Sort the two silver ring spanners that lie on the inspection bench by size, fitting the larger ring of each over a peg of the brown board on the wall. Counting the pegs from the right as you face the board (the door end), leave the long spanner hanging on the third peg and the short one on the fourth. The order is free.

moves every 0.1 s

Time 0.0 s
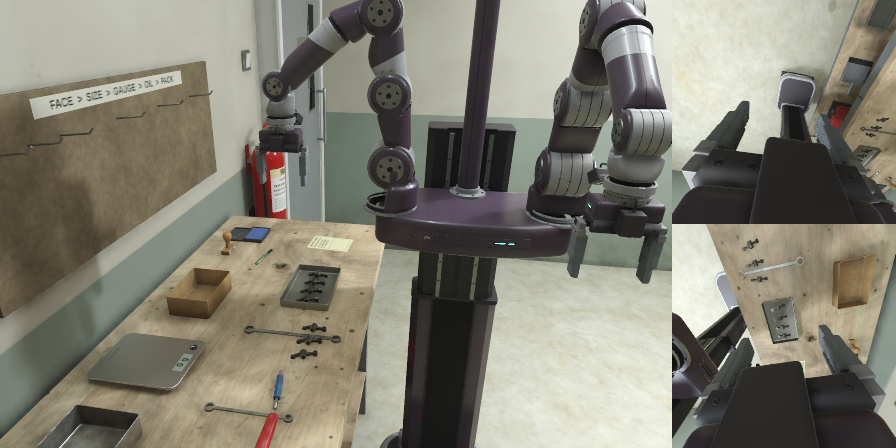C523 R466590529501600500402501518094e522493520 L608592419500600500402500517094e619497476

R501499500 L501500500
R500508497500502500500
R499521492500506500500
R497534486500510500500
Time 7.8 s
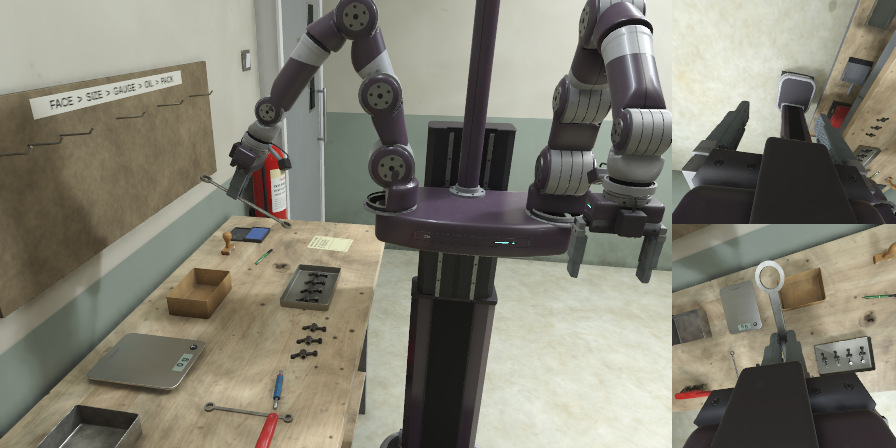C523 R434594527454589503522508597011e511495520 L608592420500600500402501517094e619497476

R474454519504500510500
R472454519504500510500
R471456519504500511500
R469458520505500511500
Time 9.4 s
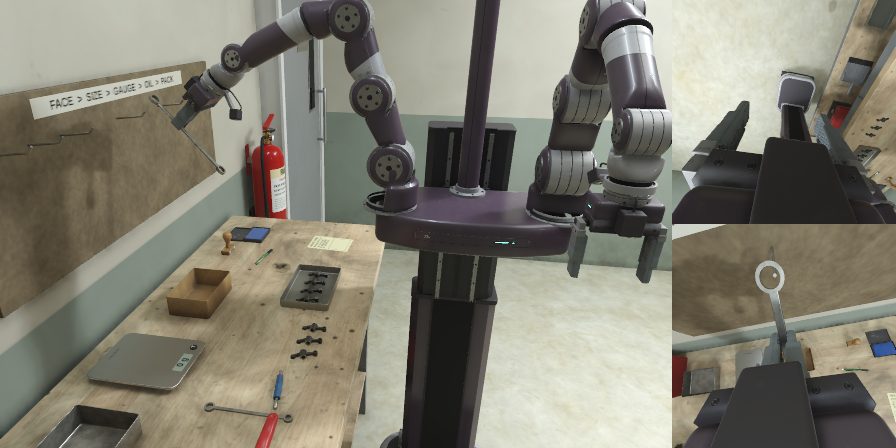C523 R400557544428568513519501598011e506496523 L608592420500600500402500517094e619497476

hold
hold
R498502501
R494505502501500500500
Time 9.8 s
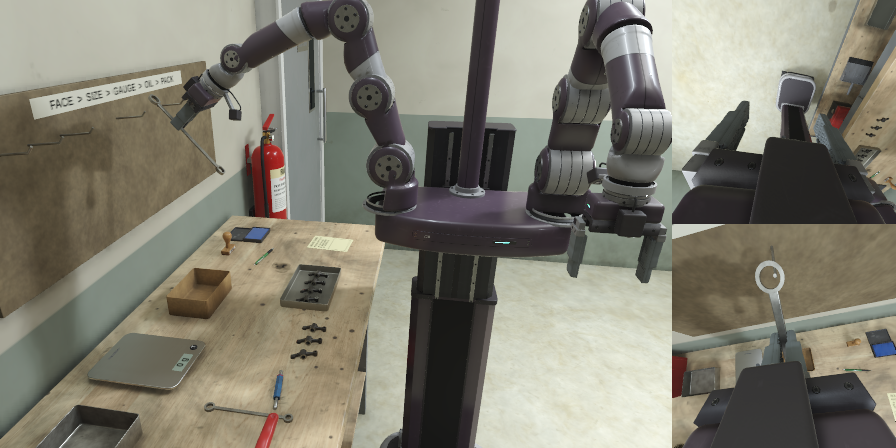C523 R399558544428568513519501598011e506496523 L608592420500600500402500517094e619497476

R491507503
R490509504
R490510504
R490510503
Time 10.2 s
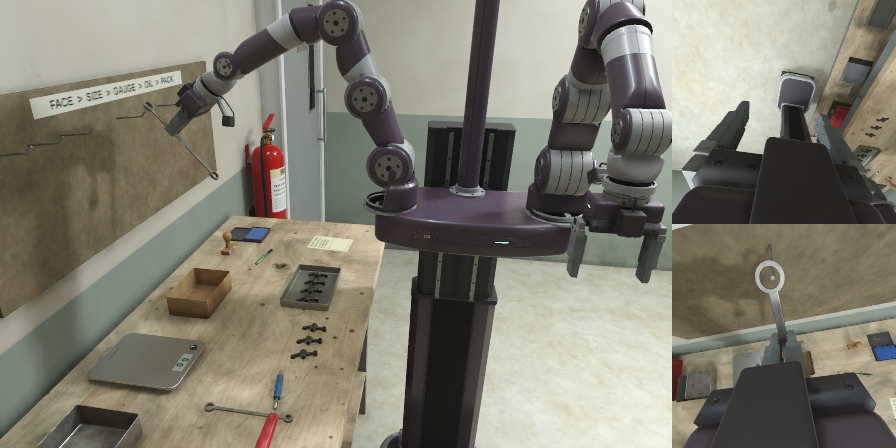C523 R395562545428568514519500598011e500498525 L608592420500600500402500517094e619497476

R491510502501500502500
R491511502501500504500
R491510503502500508500
R490509503502500511500
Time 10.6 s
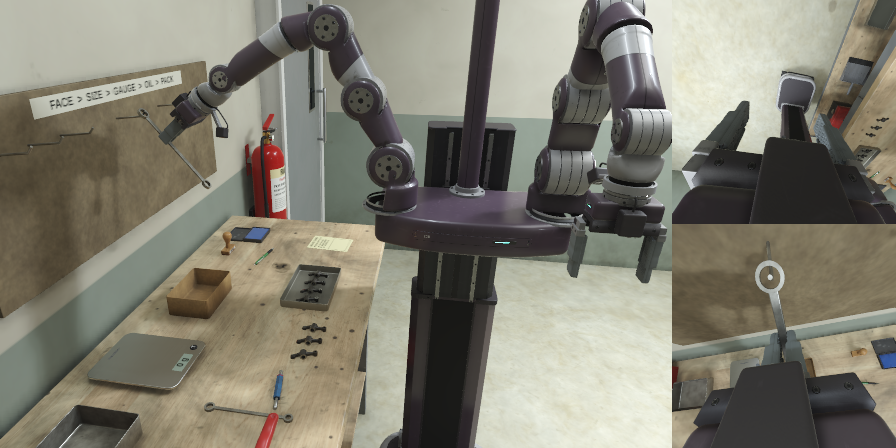C523 R390567546424563515519500598011e495501525 L608592420500600500402500517094e619497476

R490508503503500514500
R490507503503500515500
R489505503503500515500
R489504503503500515500
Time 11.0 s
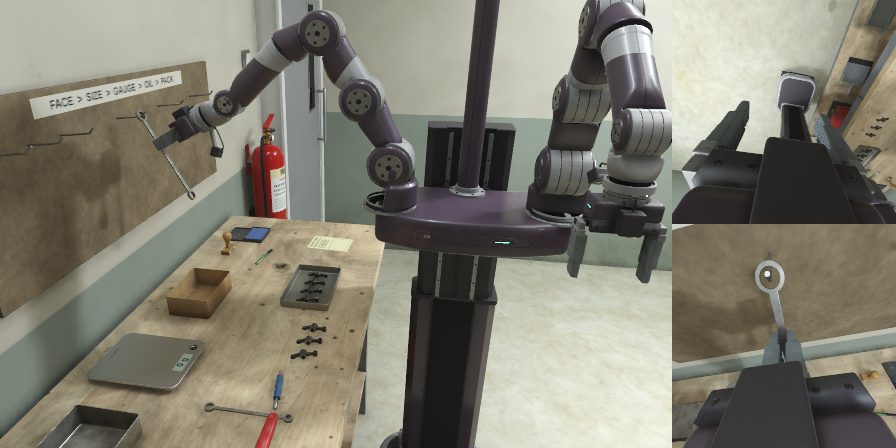C523 R384571547413546517519500598011e490503526 L608592420500600500402500517094e619497476

R488504503503500516500
R487503503503500516500
R487502504503500515500
R487502504503500515500
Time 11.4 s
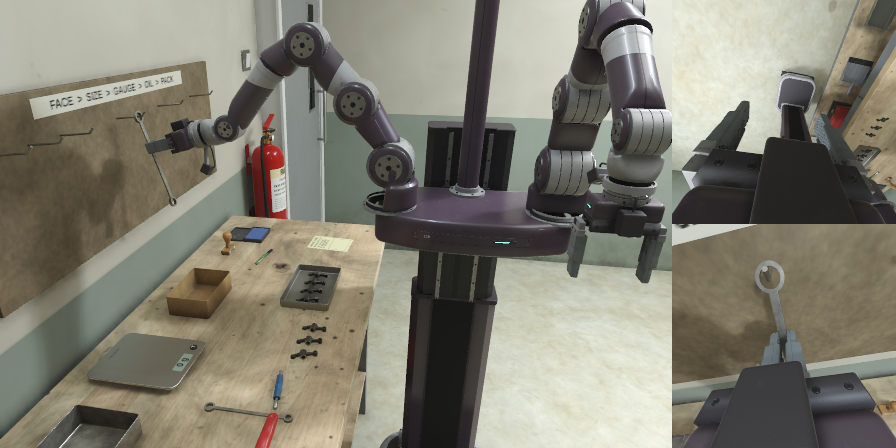C523 R378573548405525518519500598011e482510528 L608592420500600500402500517094e619497476

R488502503503500514500
R490502502503500512500
R493502502502500509500
R495501502501500508500
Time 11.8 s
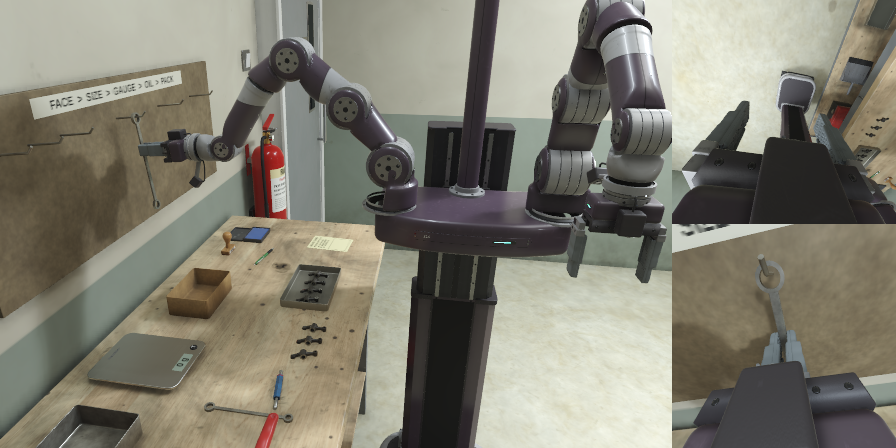C523 R373574549402507519519500598011e474517530 L608592420500600500402500517094e619497476

R498500501501500505500
R500499500
hold
hold
hold
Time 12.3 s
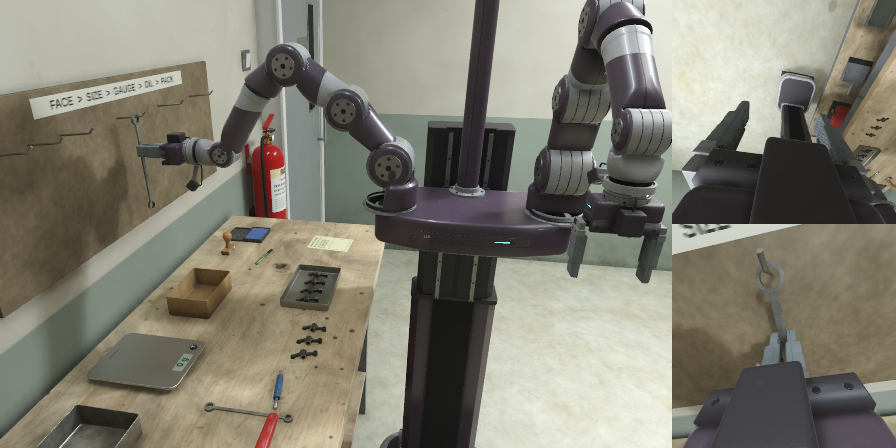C523 R372575549402503519519500598011e472519530 L608592420500600500402500517094e619497476

R501499501500500500525
hold
hold
R502499500
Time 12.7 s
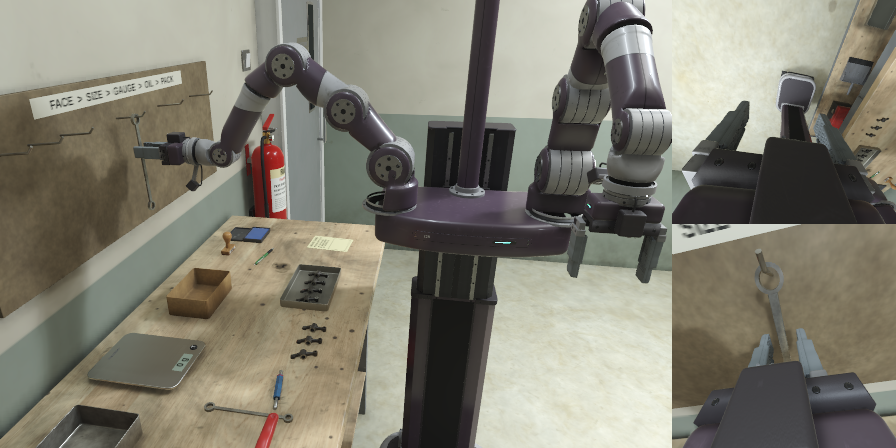C523 R372575550402503519519500598036e472519530 L608592420500600500402501517094e619497476

R504499499
R516500495499500499500
R530502489498500498500
R541505480494499494500
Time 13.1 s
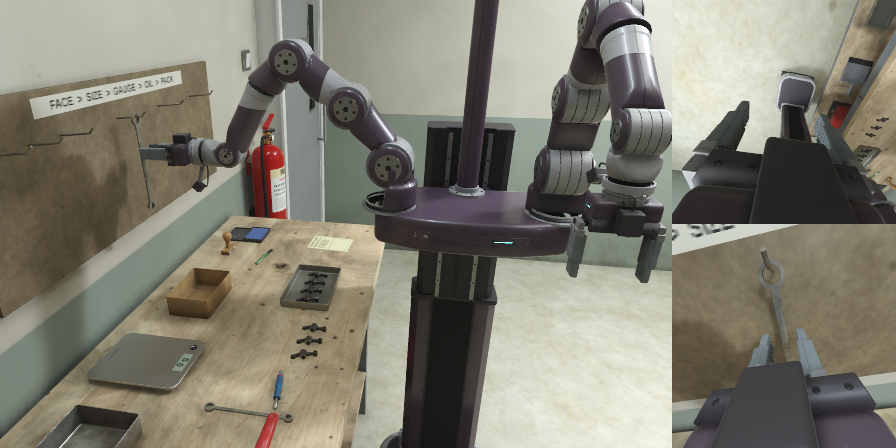C523 R378575547402505519519501598036e475516529 L607592420501600500402501517094e619497476

R545511473489497490500
R544515466487496487500
R541518462487496485500
R537521460488495485500
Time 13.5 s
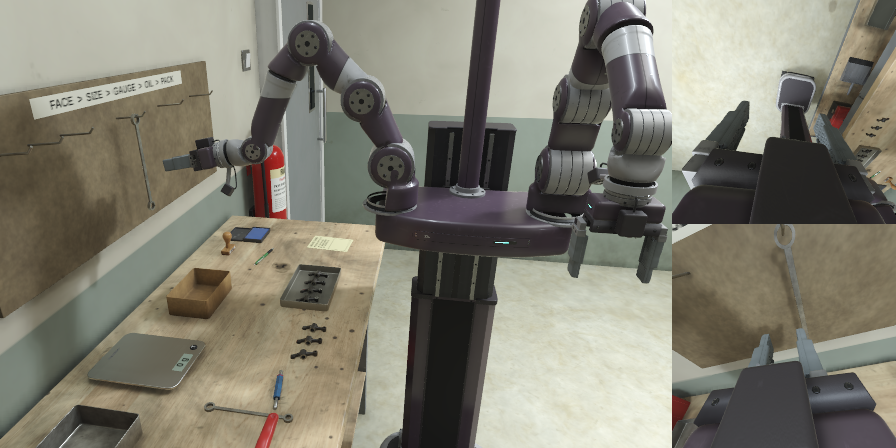C523 R395580536403521513516512598036e486507524 L608592420500600500402501517094e619497476

R535523457488494485500
R534525455488494484500
R533525454489493483500
R531526453490493483500
